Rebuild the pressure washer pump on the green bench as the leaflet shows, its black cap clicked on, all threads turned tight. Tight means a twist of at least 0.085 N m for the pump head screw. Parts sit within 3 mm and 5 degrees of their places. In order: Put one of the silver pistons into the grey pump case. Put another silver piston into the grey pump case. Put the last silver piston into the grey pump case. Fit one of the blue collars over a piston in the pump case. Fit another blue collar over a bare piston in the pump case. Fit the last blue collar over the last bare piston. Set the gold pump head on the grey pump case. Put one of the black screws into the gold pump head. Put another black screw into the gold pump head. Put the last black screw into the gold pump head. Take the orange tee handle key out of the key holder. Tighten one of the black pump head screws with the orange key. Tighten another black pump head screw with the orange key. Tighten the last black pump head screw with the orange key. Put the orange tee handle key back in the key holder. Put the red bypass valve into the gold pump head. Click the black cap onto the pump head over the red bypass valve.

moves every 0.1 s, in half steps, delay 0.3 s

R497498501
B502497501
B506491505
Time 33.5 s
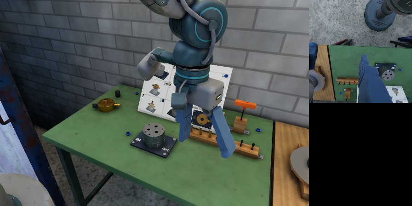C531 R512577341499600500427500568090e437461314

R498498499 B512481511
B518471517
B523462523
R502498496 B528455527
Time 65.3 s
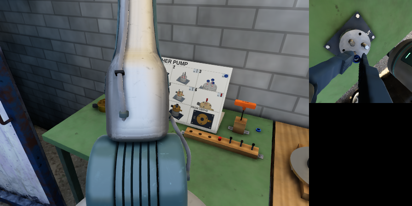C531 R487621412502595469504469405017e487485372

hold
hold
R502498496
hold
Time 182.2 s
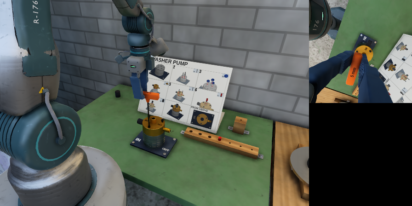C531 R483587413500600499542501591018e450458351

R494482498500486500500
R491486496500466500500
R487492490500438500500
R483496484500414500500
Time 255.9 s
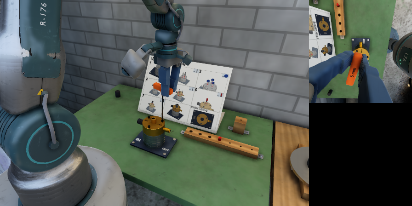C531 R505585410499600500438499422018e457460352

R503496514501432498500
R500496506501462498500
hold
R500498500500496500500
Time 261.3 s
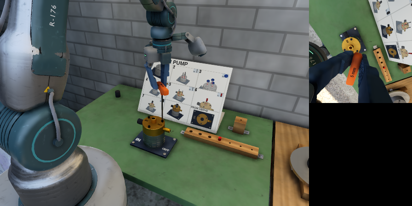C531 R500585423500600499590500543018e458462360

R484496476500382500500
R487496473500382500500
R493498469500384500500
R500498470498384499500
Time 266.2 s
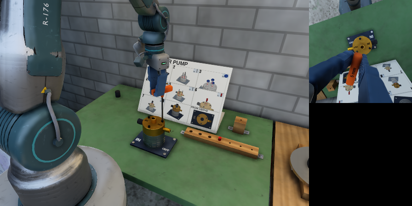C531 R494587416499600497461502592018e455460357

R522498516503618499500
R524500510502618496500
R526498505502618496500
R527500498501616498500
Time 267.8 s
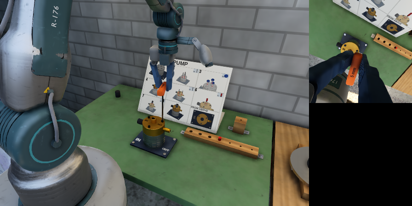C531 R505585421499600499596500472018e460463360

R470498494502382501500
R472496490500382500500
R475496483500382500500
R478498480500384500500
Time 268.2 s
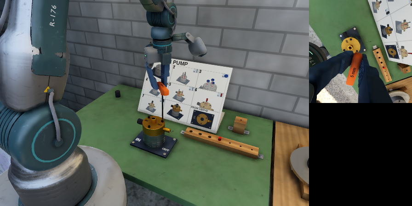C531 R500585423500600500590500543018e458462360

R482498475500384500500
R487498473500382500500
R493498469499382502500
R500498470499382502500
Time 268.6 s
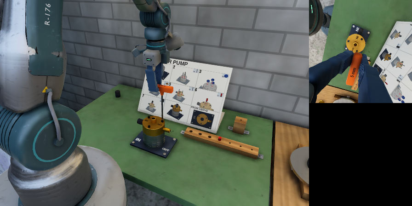C531 R495585420500600500530500595018e455461357

R506498470500382500500
R512498472498382499500
R516498476498382499500
R519498480498382499500
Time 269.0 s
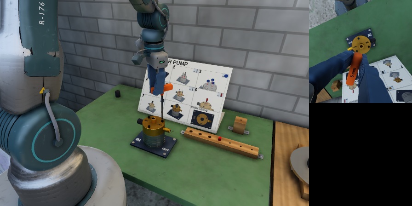C531 R494585415499600500451499587018e453459353

R524498484500382500500
R524498489499382497500
R528496496499382497500
R526498500498382499500
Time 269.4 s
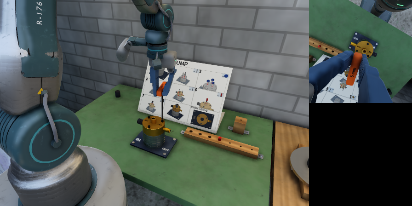C531 R497585410499600500403499523018e454459351

R526498506500382500500
R523498512500382500500
R521496517501380498500
R515498521499384497500
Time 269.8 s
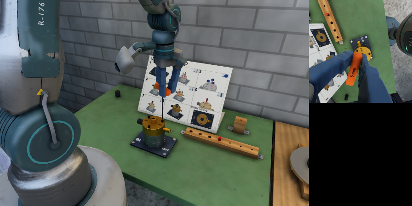C531 R503585409499600500417499444018e456459352

R509498519499406497500
R503498514501434498500
R500496506503464499500
R499496502503484499500
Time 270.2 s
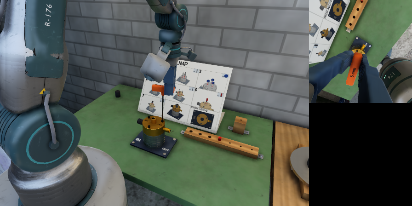C531 R507585413499600500485499401018e460461355

hold
hold
R499502497
R497504497
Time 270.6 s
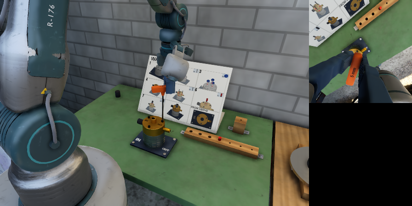C531 R508585415500600500517500401018e460461356

R497506497
R496504498
R497504497
R497506497499506502500
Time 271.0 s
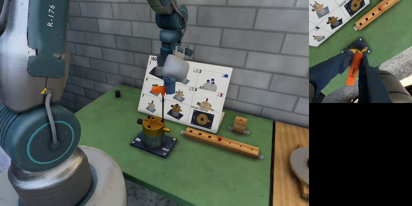C531 R508586415500600500517500401018e460462357

R495506491499522502500
R492506488500542500500
R485506479500574500500
R480508476499602502500
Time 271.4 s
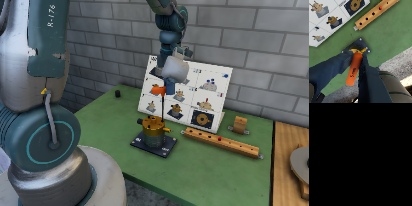C531 R508586414500600500516500401018e461462357

R473508476498618504500
R469508481498622504500
R466508488498622506500
R464508493500622506500
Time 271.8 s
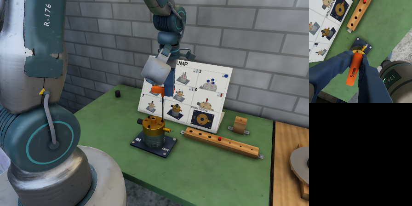C531 R506586411501600501469502405018e459461354

R465508501500622506500
R465508505502622505500
R470508514502622505500
R475508518504622506500
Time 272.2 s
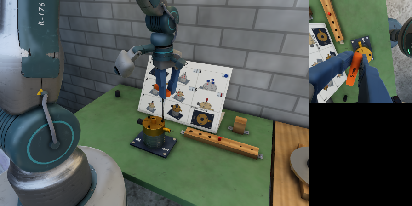C531 R501586409502600500408502460018e456459352

R480508522504622506500
R485508526505622504500
R493508527504622502500
R499508528504622502500
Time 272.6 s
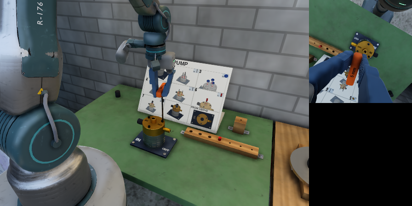C531 R496586412502600499409502542018e454459353

R506508526504622500500
R511508524505622498500
R517508520505622498500
R522508516503622497500
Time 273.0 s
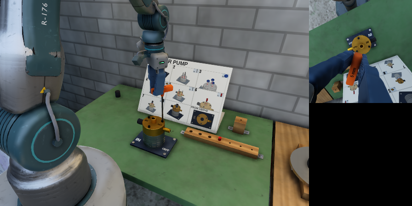C531 R494586417500600498472502596018e455460357

R526508511503622499500
R527508507502618496500
R523502501502600496500
R514500497502574496500
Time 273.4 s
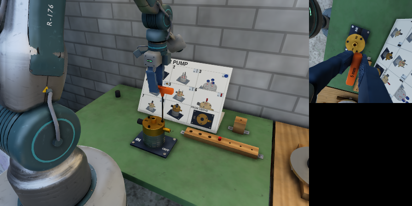C531 R497586421499600499553501585018e457462360

R506494496502538496500
R499486497499510497500
R494484500499484497500
R489486500499466497500
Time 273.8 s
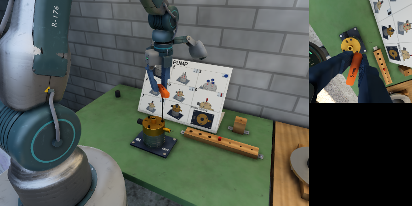C531 R502587423499600500595501530018e460463361

R482494497500432500500
R474496494500404500500
R472498488500388500500
R475496483500384500500
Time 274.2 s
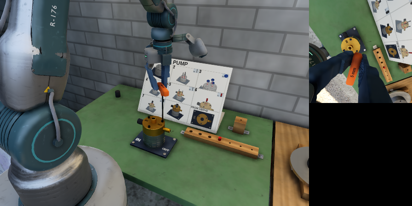C531 R501585423501600500593500536018e458462360

R479498478500384500500
R483498473499384502500
R488498471499384502500
R495498472499384502500
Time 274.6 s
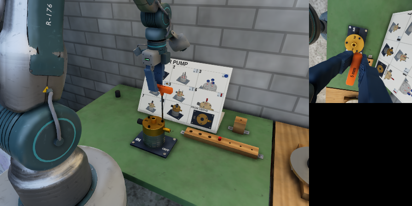C531 R496585421501600500546500589018e456461358

R501498472500384500500
R505498472500382500500
R512498472498382499500
R515498474498384499500
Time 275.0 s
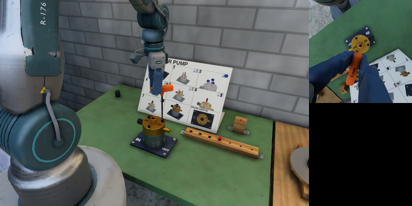C531 R494585416500600500467500595018e454459354

R522498479498384499500
R524498484500388500500
R519498491500406500500
R514498493498432499500
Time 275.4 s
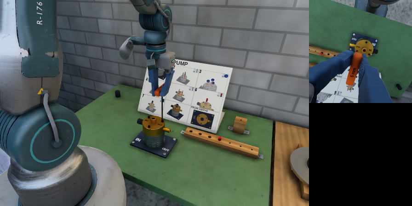C531 R496585411500600500409500541018e454459352

R506498496499462497500
hold
R498496499500496500500
hold
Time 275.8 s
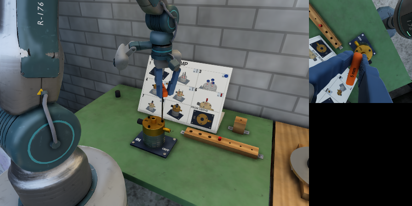C531 R500585409499600500403499477018e455459351

hold
hold
R498500499
R499502502
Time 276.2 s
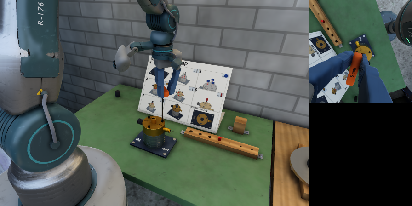C531 R501585409499600500405499470018e455459352

R499504502
R498504499
R496504498503502499500
R496504498503506499500
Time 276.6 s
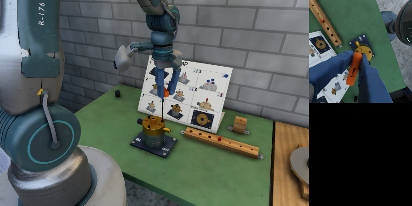C531 R501586409499600499405499470018e456459352

R494502500501520498500
R488500502500538500500
R483498504500560500500
R480498507502574501500
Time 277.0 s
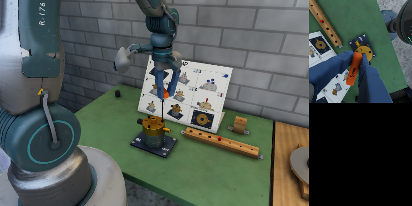C531 R500587409500600500404500473018e456459352

R481498509502582501500
R481498514504584502500
R485498515504584502500
R487498516506584502500
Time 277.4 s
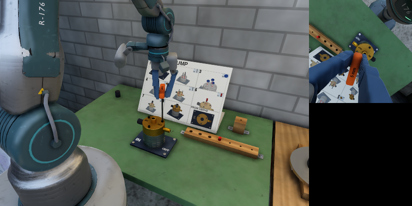C531 R497587410501600499401501516018e455459353

R490498520506586502500
R493498521504586500500
R495498522504584500500
R499498519504580500500
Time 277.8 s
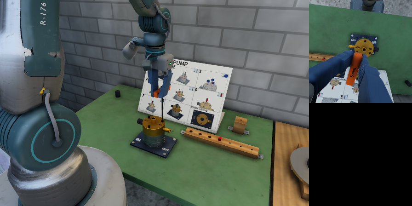C531 R495587413500600499427501568018e455460354

R500498515504566500500
R502498510505548498500
R500498504505528498500
hold
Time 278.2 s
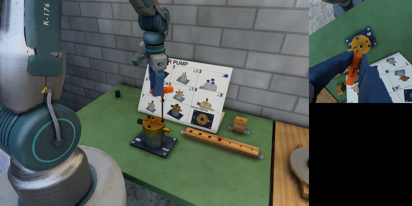C531 R494587417499600498476501597018e455460357

R500498500503502499500
hold
hold
hold
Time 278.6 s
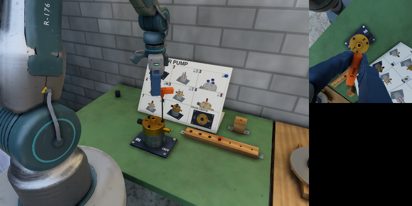C531 R494587418500600500494500600018e455461357

R502498505503522499500
R504498510503544499500
R505498513503560499500
R508498512503562499500
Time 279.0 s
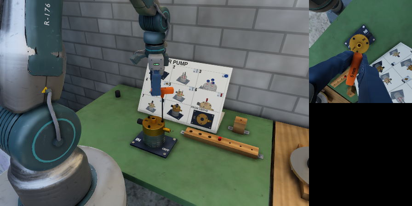C531 R495587418499600499494500600018e456461357

R509498510503564497500
R511498509503566499500
R512498507503566497500
R513498505503564499500
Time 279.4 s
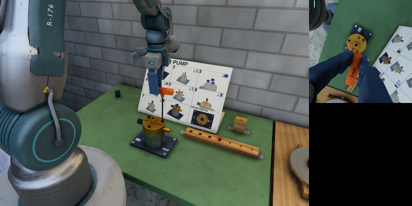C531 R496587420499600499535501593018e457461359

R511498505501554498500
R509498504501544498500
R506498500501526498500
hold
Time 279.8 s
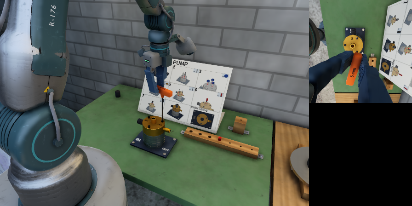C531 R499587422499600500573501568018e458462360

R501498498502502496500
hold
R500498500501500498500
hold
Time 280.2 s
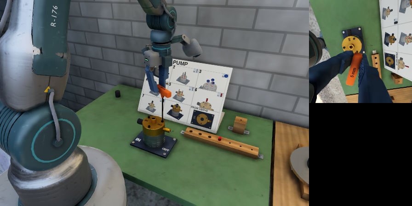C531 R500587422499600500583501556018e459463361

hold
hold
R497496497502490496500
R494494498502482496500
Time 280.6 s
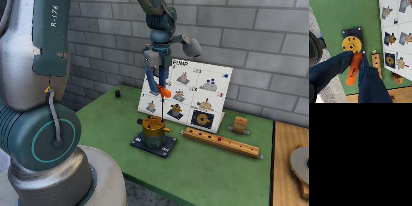C531 R500587423499600499583501555018e459463361

R496486498501484498500
R496478498501488498500
R493482497503474499500
R483492493500450500500
R479500489500422500500
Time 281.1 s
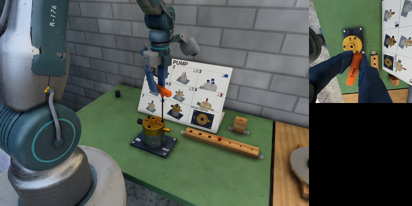C531 R499587422500600500578501562018e458462360

R478500484498404499500
R481498477500394500500
R485496474500392500500
R490496472500390500500
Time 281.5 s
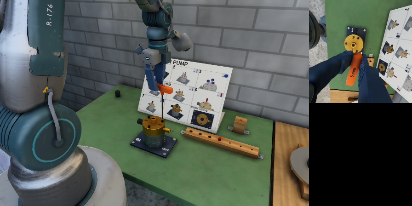C531 R497585422500600500555500584018e456461358

R495498472498390499500
R501498472498392499500
R505498472499392502500
R511498474499390502500
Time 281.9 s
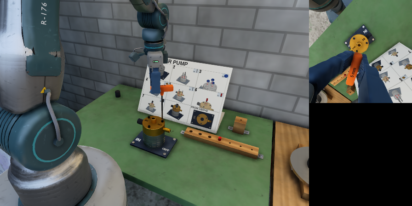C531 R494585417500600501483500599018e454460355

R516498476498390499500
R519498480499390497500
R522496483498390499500
R524496489498390499500
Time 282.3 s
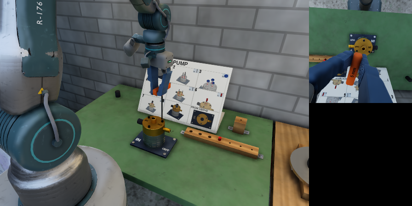C531 R495585412499600500420499560018e453459352

R526498494498394499500
R520498498500410500500
R515498500500432500500
R506496500501460498500
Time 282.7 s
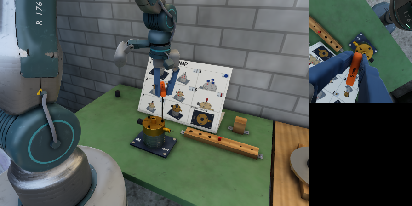C531 R500585409500600500401500487018e455459351

R501498498501482498500
hold
hold
R500498500500500500500
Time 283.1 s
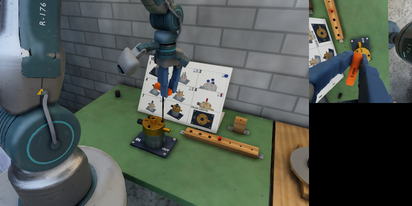C531 R503585409499600500419499441018e457460352

hold
R498496499
R496498498
R496502500
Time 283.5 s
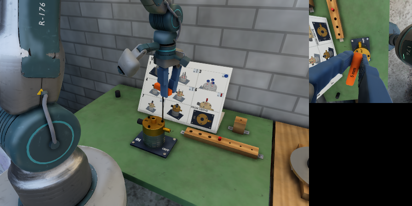C531 R503585409500600500421500439018e456459352

R496506500
R497506501
R498506499
R498504499500502500500
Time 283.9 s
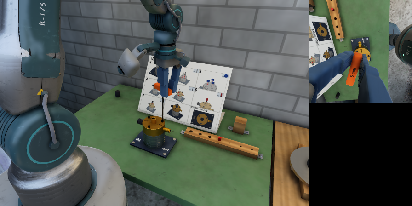C531 R503585409500600500421500439018e457460352

R494504498500514500500
R490500498500530500500
R484498498502546501500
R481498499502562501500
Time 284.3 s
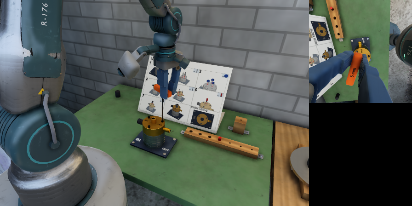C531 R503587409500600500420500440018e457460353

R480498500502570501500
R479498504503574503500
R480498507503574503500
R482498508503574503500
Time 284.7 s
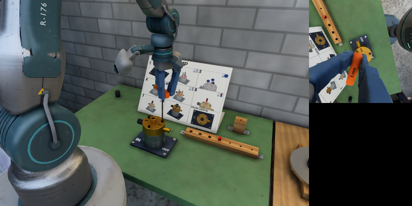C531 R501587409500600500406500466018e456460353

R484498508503566503500
R488498508506554502500
R491498505504536502500
R495498502504518502500
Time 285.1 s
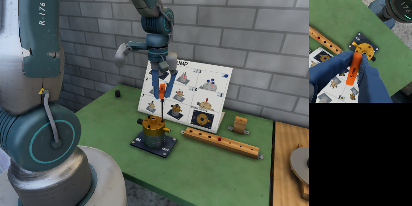C531 R497587410500600499401501517018e455459353

R497498501
hold
hold
R496498505504522502500
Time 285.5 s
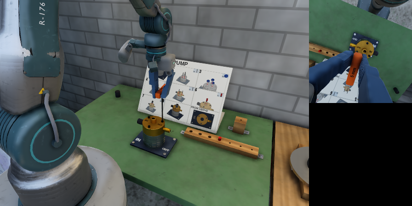C531 R496587411500600499410500544018e455459353

R492498510504544502500
R490498513502560501500
R492498514502564501500
R494498515504566502500
